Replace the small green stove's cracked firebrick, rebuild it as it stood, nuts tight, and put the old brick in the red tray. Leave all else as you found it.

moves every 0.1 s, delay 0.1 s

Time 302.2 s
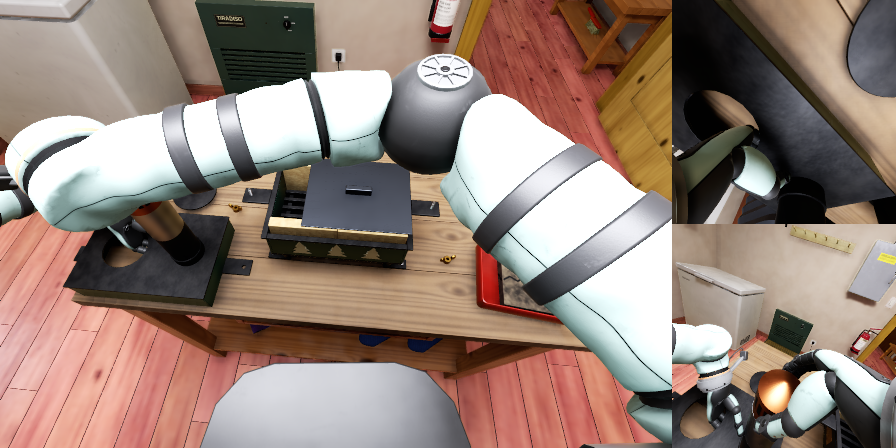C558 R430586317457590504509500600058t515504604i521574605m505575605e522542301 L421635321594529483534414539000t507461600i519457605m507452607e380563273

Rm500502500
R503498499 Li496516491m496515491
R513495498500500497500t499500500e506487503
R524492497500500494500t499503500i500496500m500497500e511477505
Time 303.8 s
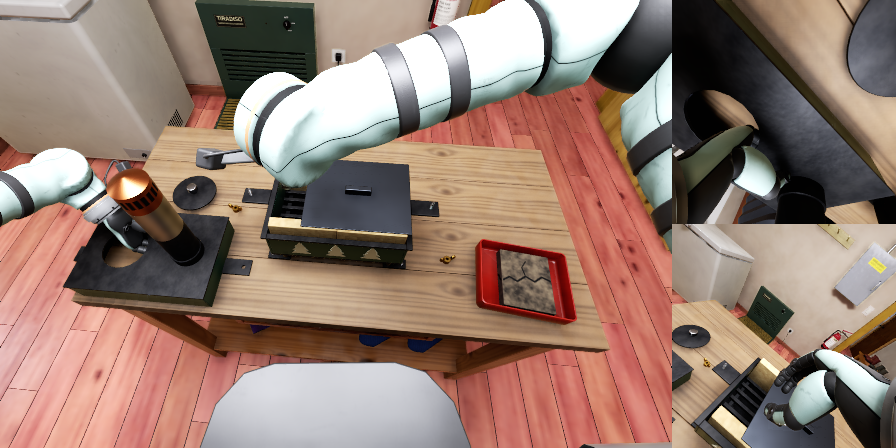C558 R487587325486599501508500600021t513523604i520557605m505557604e564528310 L421635321594529483534414539000t507460600i519456605m509452607e380563273

R547519513499500492500 Lt515473481i497516492m495515493
R544520513499500493500
R531520513500500495500t500497500 Li497515492m497518490
R516519511500500497500 Lt515473481m502524485
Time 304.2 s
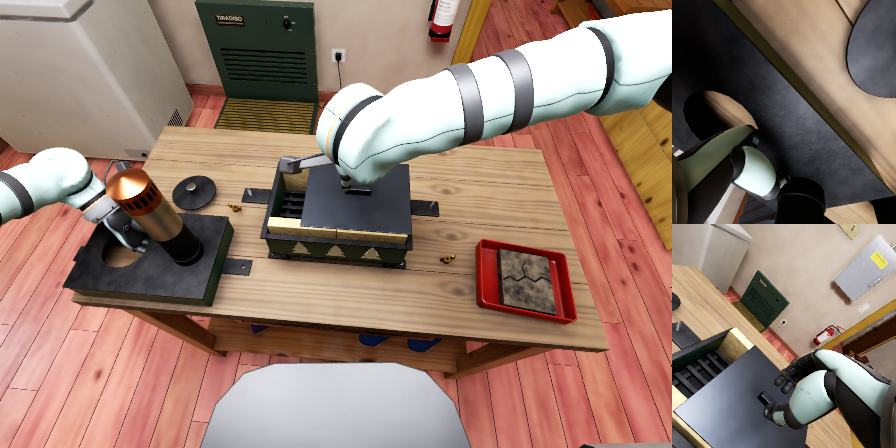C558 R507596331497600500509500600024t513521605i520558606m505558605e579534308 L421635321594529483533414539000t506461600i518457604m501450608e380563273

R507511506
Li497516491m498518490
hold
hold
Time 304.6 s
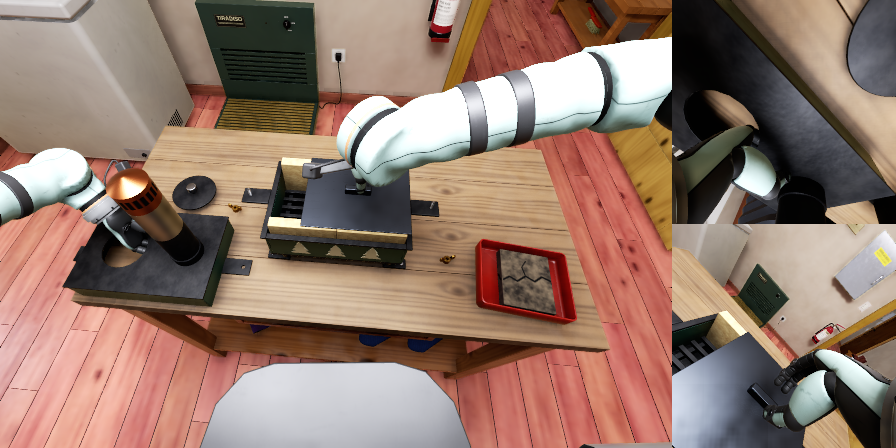C558 R511601335500600500509500600026t513520604i520558606m505558605e582538308 L421635321594529483534414539000t507461600i519456604m505451607e379563273

Li498514493m499520489
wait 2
R500505500 Li496516491m498519489
R499511501
R499511501
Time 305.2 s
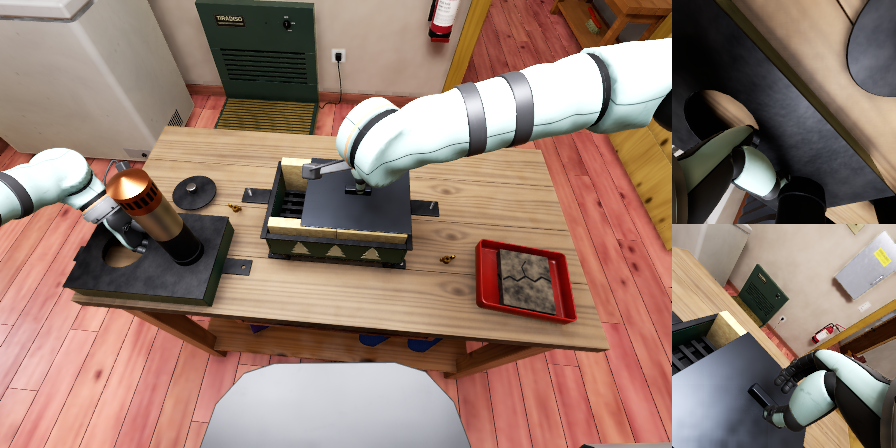C558 R511602335500600500509500600026t513520604i520558606m505558605e582539308 L421635321594529483534414539000t507461600i520457604m506451607e379563273

R500510500 Lm497516491
R501510499
R501509499 Li496516491m497517491
R501504499 Lm499521488
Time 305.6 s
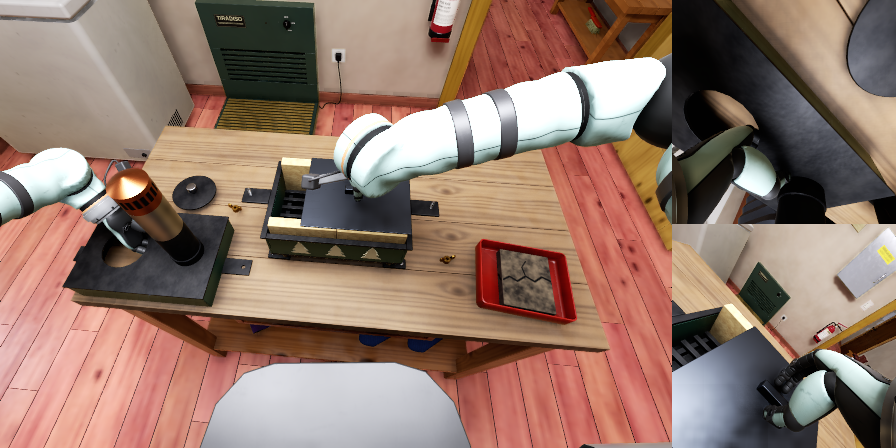C558 R511608336500600500509500600026t513520604i520558606m505558605e581543309 L421635321594529483534414539000t506461600i520457604m504450607e379563273

Li496516492m498520489
Rt500503500i500496500m500497500 Li497515492m496515492
Rt500505500i500494500m500495500
Rt500505500i500494500m500495500 Li496516491m497517490
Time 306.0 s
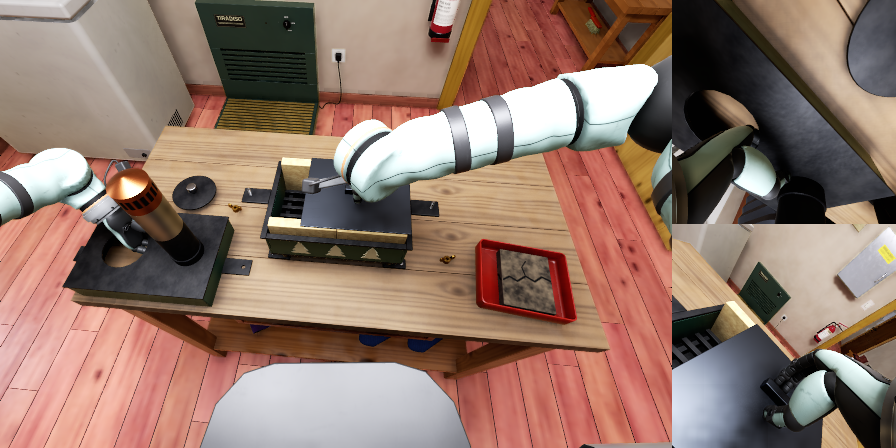C558 R511609336500600500509500600025t513520604i520558606m505558605e581543309 L421635321594529483534414539000t507460600i520457604m506451607e379563273

Rt500504500i500493500m500495500 Li496516491m500523486
Rt500504500i500493500m500495500 Lm499521488
Rt500504500i500497500m500494500 Lt514473480m497515492
R501500499t500504500i500499499m500500499 Li497515492
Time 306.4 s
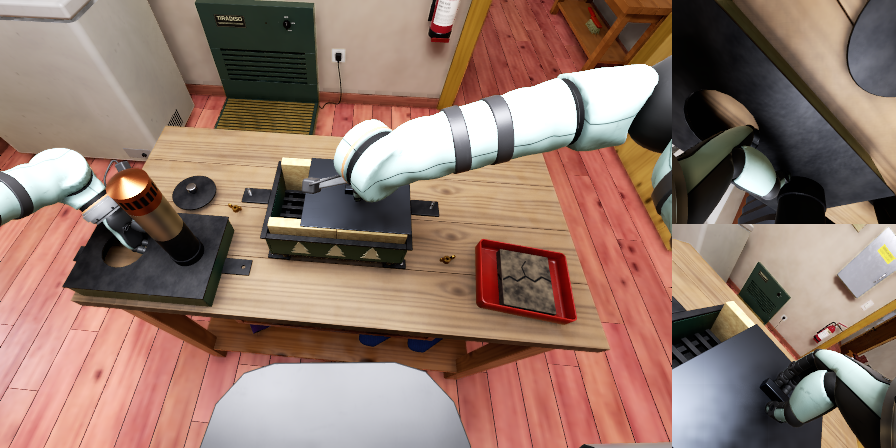C558 R511609336500600500509500600012t513526604i520551606m505551606e581543309 L421635321594529483534414539000t507460600i519457604m508452607e379563273

Rt500504500m500501499 Lm496513494
Rt499500500i500497499m500498499
Rt500507497i499492498m500493498
Rt501515494i498488496m499490496 Li496516491m496515492
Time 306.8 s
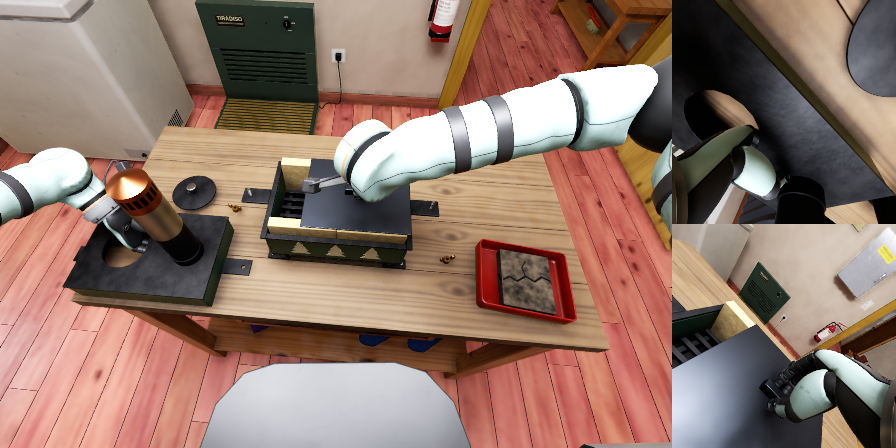C558 R511609336500600500509500600009t513529605i520550606m505551605e581543309 L421635321594529483534414539000t507460599i519456604m508451607e379563273

Rt502520491i497487495m499489495
R501499498
R501497498 Li496516491m497517491
R501495498t503519492
R499491498
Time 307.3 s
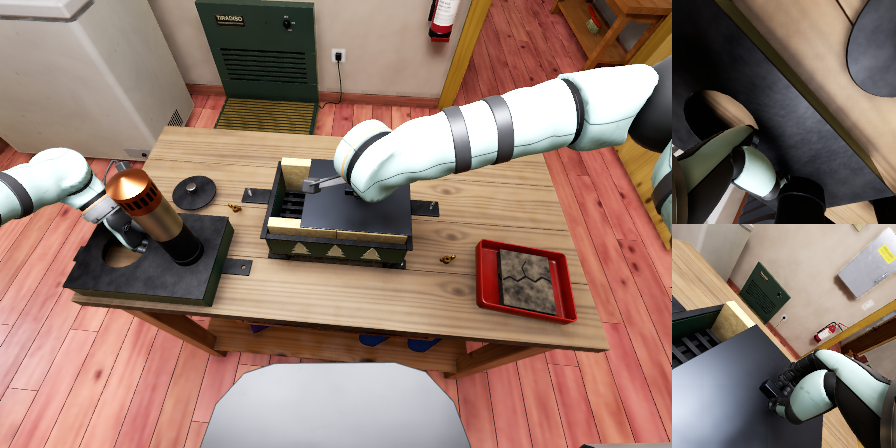C558 R511609335500600500509500600006t512530604i519549605m505549605e581543308 L421635321594529483534414539000t507460599i519456604m509452607e379563273

R496487499 Lt514473480i497516492m496514493
R495488499
R495490498
R497491498
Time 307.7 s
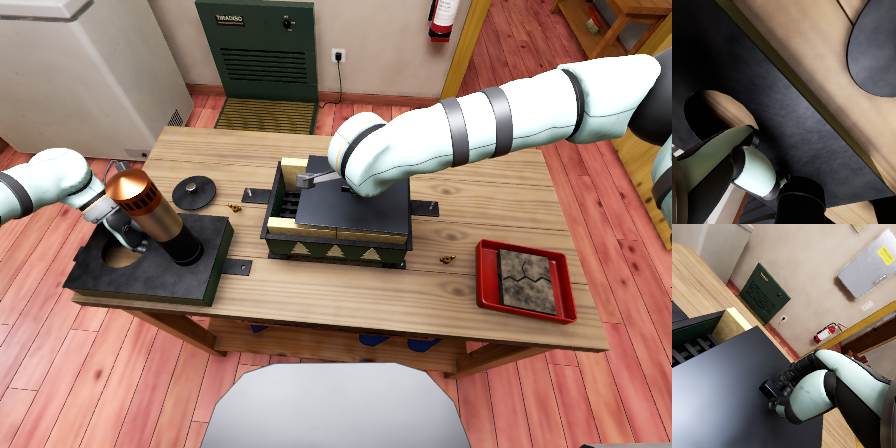C558 R509606335500600500509500600006t513530604i519549605m505549605e579541309 L421635321594529483534414539000t507460599i519456605m509452607e379563272

hold
hold
hold
hold
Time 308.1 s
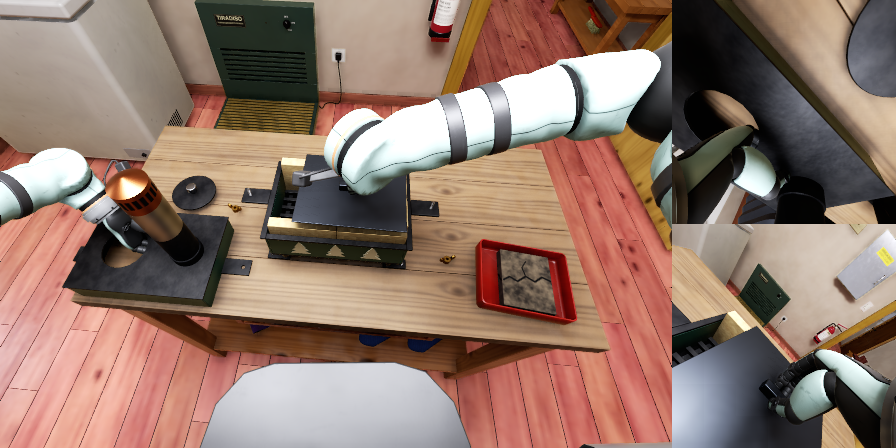C558 R508605335500600500509500600006t513530604i519549605m505549605e578541309 L421635321594529483534414539000t507460599i519456605m509452607e379563272

R501496499
hold
R503498499501499500500
R505500499502499500500
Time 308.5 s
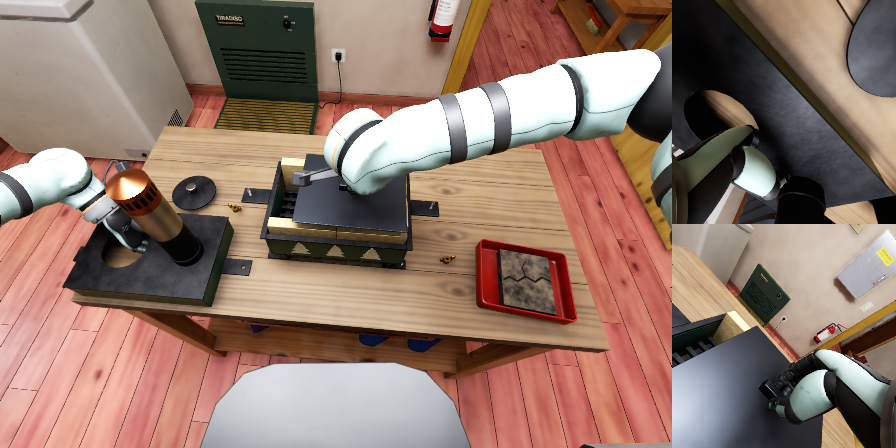C558 R508605335500600500509500600006t513530604i519549605m505549605e578541309 L421635321594529483533414539000t507460599i519456605m509452607e379563272

R504501499502499500500
R503502499502499500500
R501503499
R501503499
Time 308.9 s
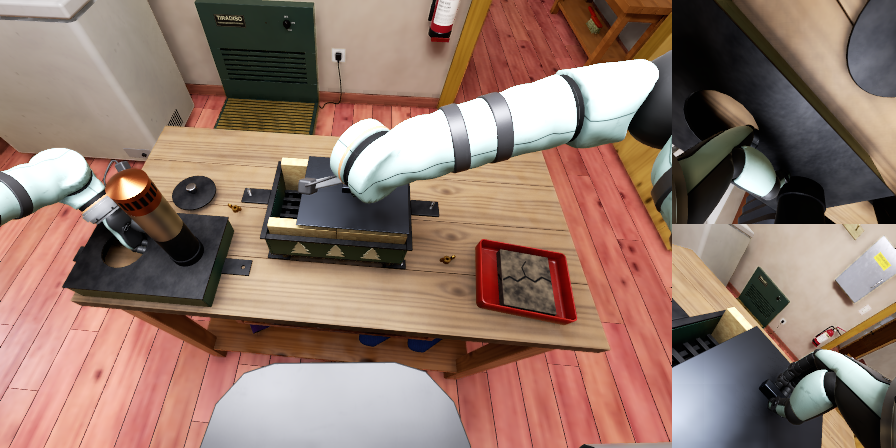C558 R509608335500600503507497600006t513530604i519549605m505549605e580542309 L421635321594529483533414539000t507460599i519456605m509452607e379563272

Lt515472480i497516492
R501498498
hold
hold
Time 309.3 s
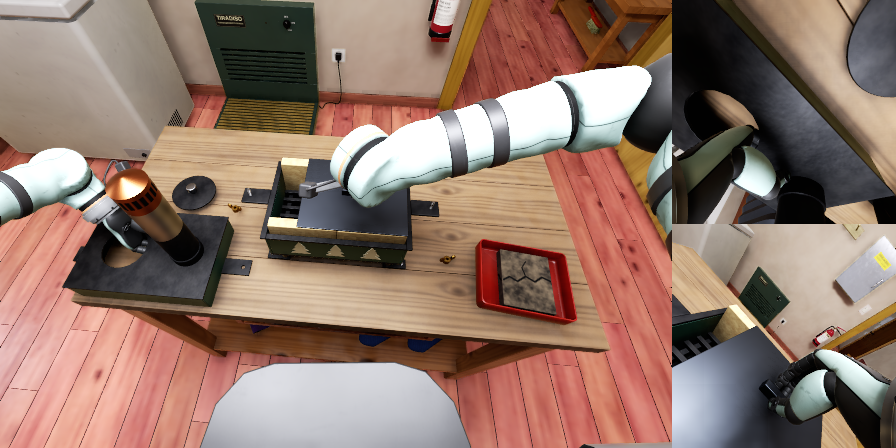C558 R509609335500600503507497600006t513530604i519549605m505549605e579544309 L421635321594529483533414539000t507460599i520456605m509452607e379563272

Rt501519492i499489496m500490495
hold
hold
hold
hold
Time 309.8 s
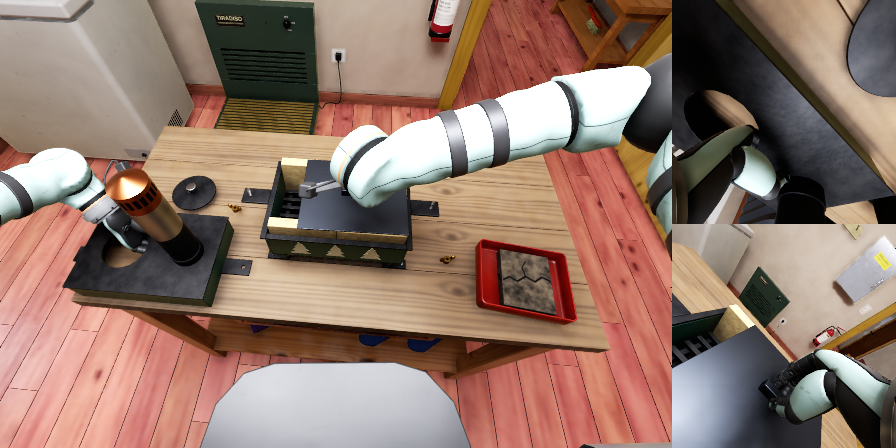C558 R509609335500600503507497600006t513530604i521548605m506548605e579544309 L421635321594529483533414539000t507460599i520456605m509452607e379563273

R501497499
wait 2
R501499499t501510497i498495498m499495498
Rt500499500i500499500m500499500
R501499499i500501500m500501500
Rt500499500i500502500m500502500
Rt500499500i500502500m500502500
Rt500498500i500503500m500503500
Rt500491500i500508500m500508500
Rt500490500
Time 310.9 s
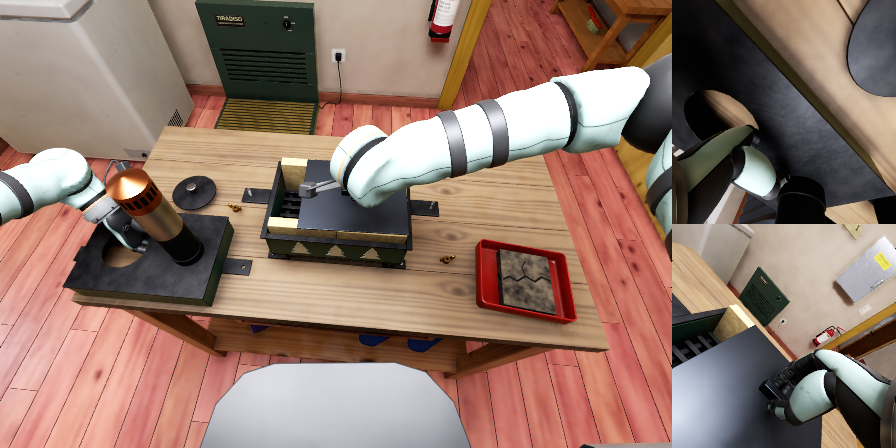C558 R509609336500600503507497600013t513527604i521552606m506552605e579544309 L421635321594529483533414539000t507460599i520456605m509452607e379563273

Rt500490500i499505500
Rt500492500m499502500
hold
hold
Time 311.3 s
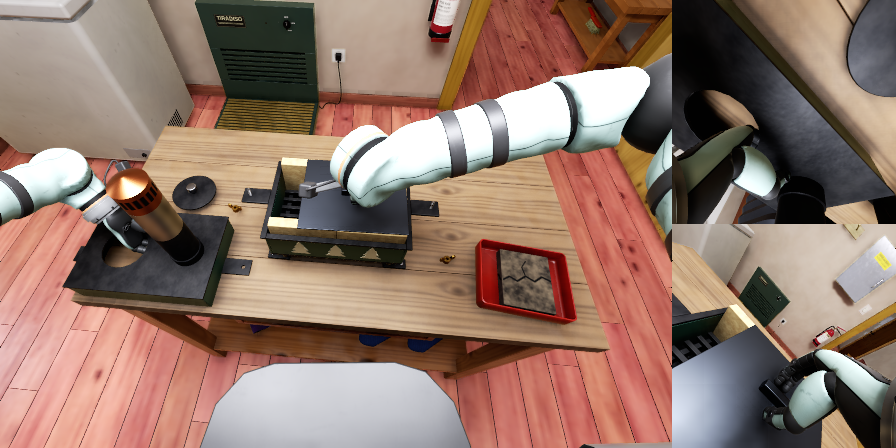C558 R509609336500600503507497600028t513518604i520558606m506559605e579544309 L421635321594529483533414539000t507460599i520456605m509452607e379563273

R501492499
R501479499t500500501
R494473496500500502500t500496501i500508500m500507500
R481476491500500506500t500491501i500513500m500513500 Lt516472480i496516491
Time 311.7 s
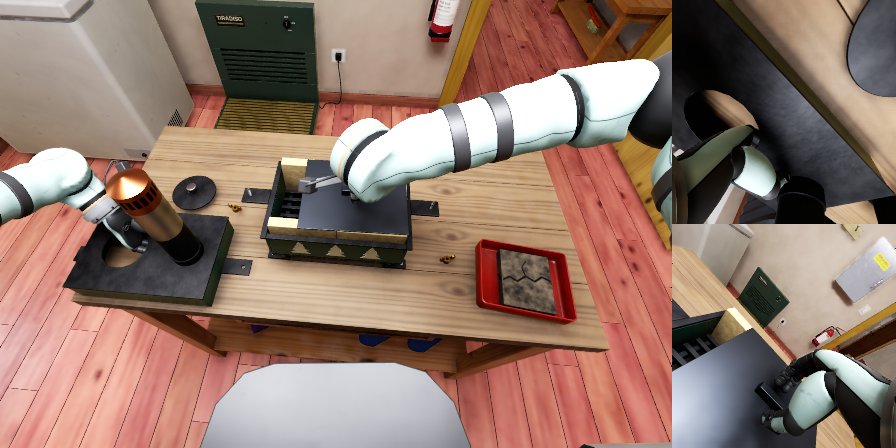C558 R509605335500600503507497600031t513515604i520558606m505559605e580541309 L421635321594529483533414539000t507460599i520456605m509452607e379563273

R470484486501500509500t500487500i500517500m500517500
R462491482501500511500t500484500i500518500m500518500
R458496481501500513500t500489499
R456497480501500513500i500506499
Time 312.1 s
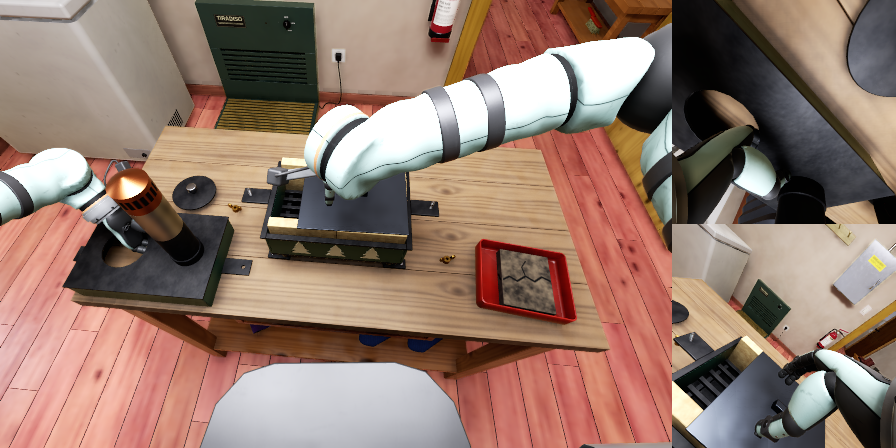C558 R496598330488599504508497600061t512502605i520576606m505576606e573539310 L421635321594529483533414539000t507460600i520456604m509452607e379563273

R457498480501500513500
R457499481501500514500t500499500
R458504482501500514500
R460511485501500515500
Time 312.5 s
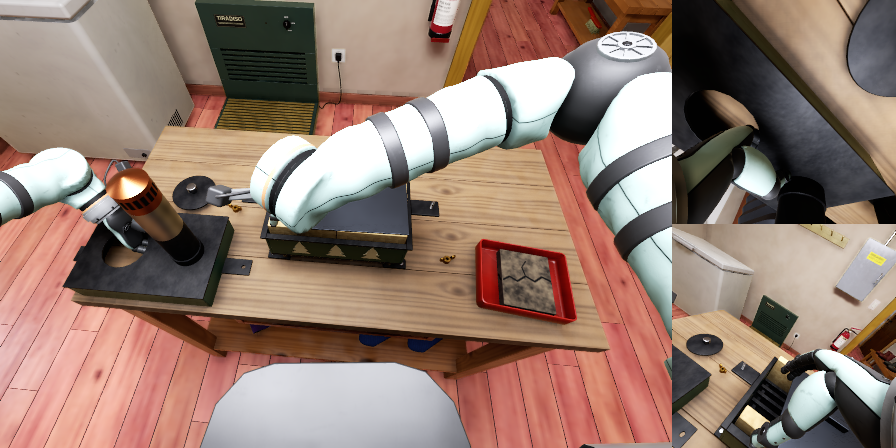C558 R473598321466594505508498600074t512496604i520582605m505583606e556546312 L421635321594529483534414539000t507460600i520456604m509452607e380563273

R463519489502499515500e480541494
R467527492502499514500e487559488
R471531495501500514500e491568480
R473534497501500514500e493566474
